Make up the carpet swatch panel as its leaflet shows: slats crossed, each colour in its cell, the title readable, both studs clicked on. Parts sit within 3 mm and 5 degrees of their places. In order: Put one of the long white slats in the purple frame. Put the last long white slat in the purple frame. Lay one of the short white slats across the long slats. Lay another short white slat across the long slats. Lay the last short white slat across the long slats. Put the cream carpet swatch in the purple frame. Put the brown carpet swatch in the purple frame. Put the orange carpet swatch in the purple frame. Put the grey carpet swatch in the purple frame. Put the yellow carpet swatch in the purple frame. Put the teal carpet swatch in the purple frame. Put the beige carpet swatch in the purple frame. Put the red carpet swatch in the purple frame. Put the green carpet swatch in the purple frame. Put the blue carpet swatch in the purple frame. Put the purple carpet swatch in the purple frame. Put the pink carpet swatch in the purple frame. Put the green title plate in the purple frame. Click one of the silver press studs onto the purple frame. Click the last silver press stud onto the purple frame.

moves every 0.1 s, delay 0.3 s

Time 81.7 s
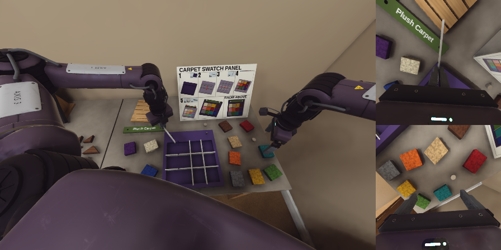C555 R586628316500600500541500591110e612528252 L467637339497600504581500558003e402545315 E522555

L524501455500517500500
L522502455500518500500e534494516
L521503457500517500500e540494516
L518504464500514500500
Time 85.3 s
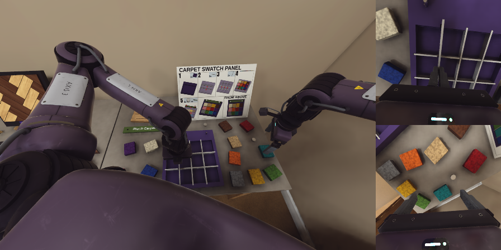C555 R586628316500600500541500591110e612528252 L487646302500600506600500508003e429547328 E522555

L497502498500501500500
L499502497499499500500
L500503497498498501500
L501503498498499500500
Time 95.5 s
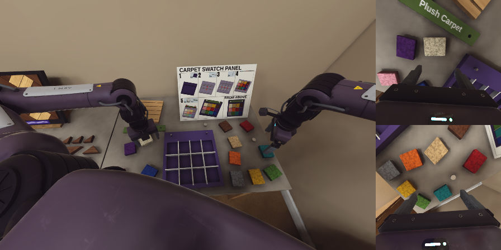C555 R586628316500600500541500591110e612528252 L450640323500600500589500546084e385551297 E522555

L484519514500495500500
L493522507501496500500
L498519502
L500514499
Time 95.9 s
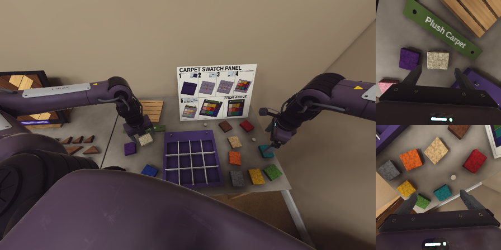C555 R586628316500600500541500591110e612528252 L442644331500600500586500552084e383552294 E522555

hold
L500501499
hold
L501499499500500500468
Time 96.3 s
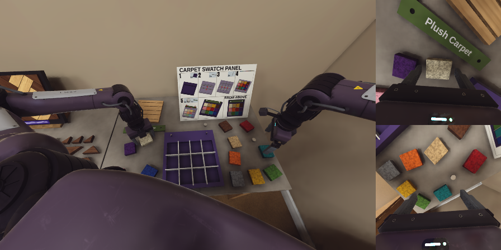C555 R586628316500600500541500591110e612528252 L441652332500600500584500554084e384553296 E522555

hold
hold
hold
hold
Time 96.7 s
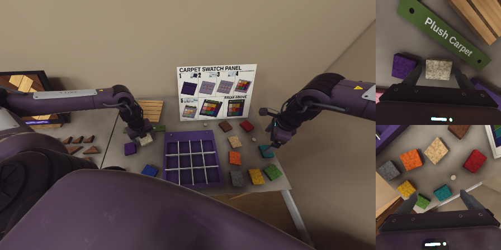C555 R586628316500600500541500591110e612528252 L441652332500600500584500554084e384553296 E522555

hold
hold
hold
L500490499500498500500
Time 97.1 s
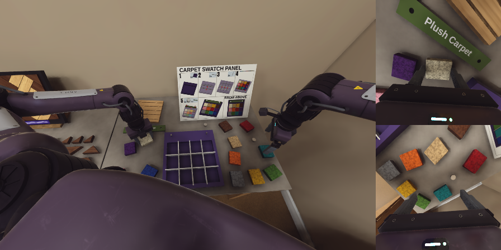C555 R586628316500600500541500591110e612528252 L441652332500600500584500554064e384553296 E522555

L503480498501494500500
L513474494502484500500
L525472490502475500500
L534477487502471500500e517488523
L539484484502470501500e525485533
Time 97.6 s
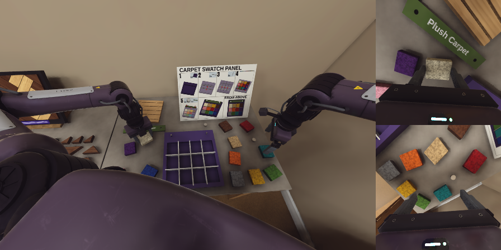C555 R586628316500600500541500591110e612528252 L442647331500600501580499560064e383552295 E522555

L541489484503469501500e534486538
L542493483502469501500e541487540
L541496483502470501500e547484539
L538500484502472501500e551484534
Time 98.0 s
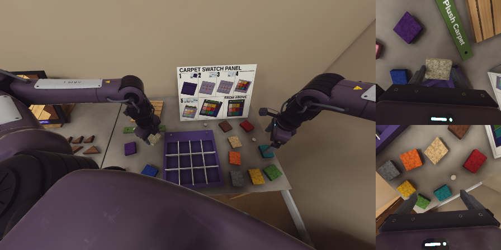C555 R586628316500600500541500591110e612528252 L457638326498600505547497588064e389548303 E522555

L530503487502477501500e542491525
L520506491501483501500e531500516
L509509495500491500500e516504508
L502509498
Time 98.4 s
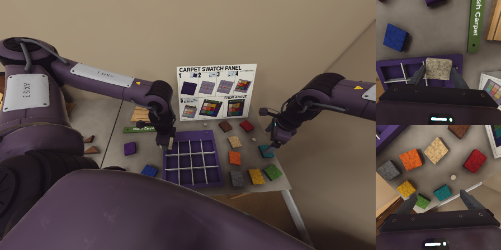C555 R586628316500600500541500591110e612528252 L474637319493600507505493600064e409541320 E522555

L499508499
L499506499
L499504499
L500503499
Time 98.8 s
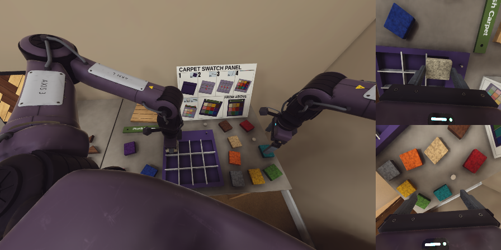C555 R586628316500600500541500591110e612528252 L478640318492599506494493600064e418541324 E522555

hold
hold
hold
hold
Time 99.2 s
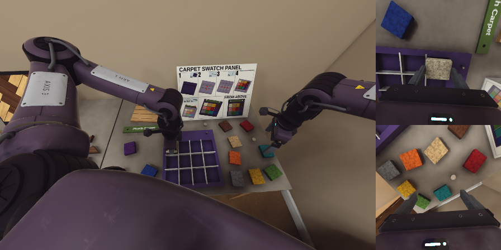C555 R586628316500600500541500591110e612528252 L478642318492599506494493600064e418543325 E522555

hold
L499501500501499500500
L498503500
L498504499
L500502499
L502501498500500499500
L503501497
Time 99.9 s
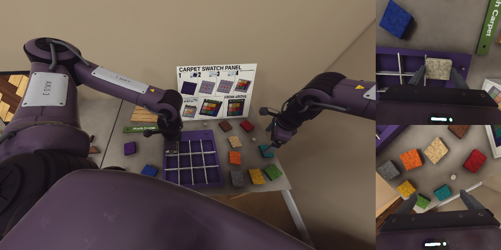C555 R586628316500600500541500591110e612528252 L478643318492599507493493599064e418543325 E522555

L502501497
L500502498499500499500
L499504499498500498500
L499505500498500497500
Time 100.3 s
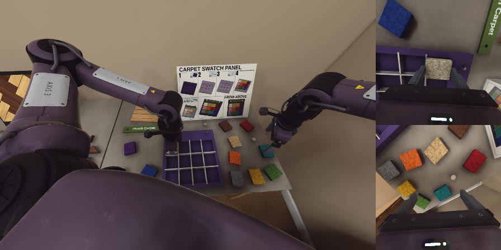C555 R586628316500600500541500591110e612528252 L479644317493600507493493599064e419544325 E522555

L499505500497500496500
L499504500497500496500
L498504500498500497500
L498502500499500498500
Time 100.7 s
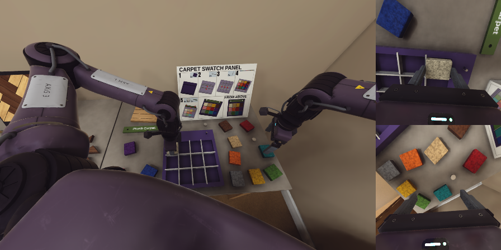C555 R586628316500600500541500591110e612528252 L478646317496600504493496600064e416545324 E522555

hold
L500500499
hold
hold
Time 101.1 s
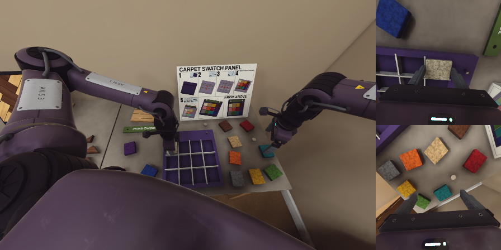C555 R586628316500600500541500591110e612528252 L478648318500600501493499600064e412547322 E522555

hold
L500499499500500500514
L500499499500500500507
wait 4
R497500501500501500464 L500496499
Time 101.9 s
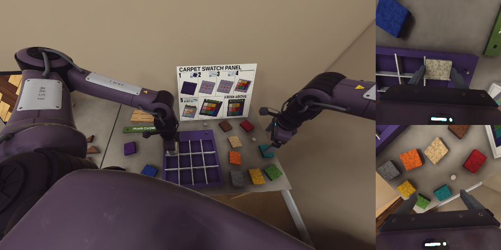C555 R586628316500600500541500591110e612528252 L478648318500600501493499600064e412547322 E522555

R492500507500504500500 L500489499
R485501516500508500500 L496480502
R477502525500513500500 L486472509
R470502532500516500500 L476471516499500500514e476488482
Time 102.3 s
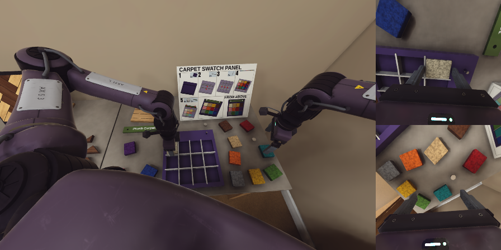C555 R586628316500600500541500591110e611528252 L478647318500600501493499600071e411547322 E522555

R467502535501517499500 L468476522
R467503535501518499500 L463483526
R467504535501518500500 L460489528
R469505535501518501500 L461491529
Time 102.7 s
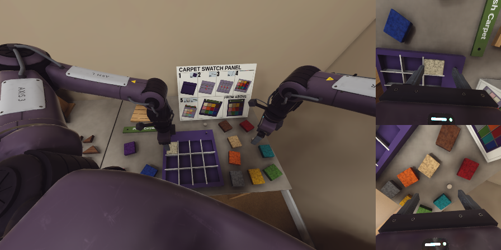C555 R576629327500600500557501582092e604531264 L472637322500600500493500600071e403543316 E522555

R471506533500517500500 L461493529501500501500
R474507528500515500500 L461494529
R480509521501512500500 L460494528
R488509512501508500500 L462495527
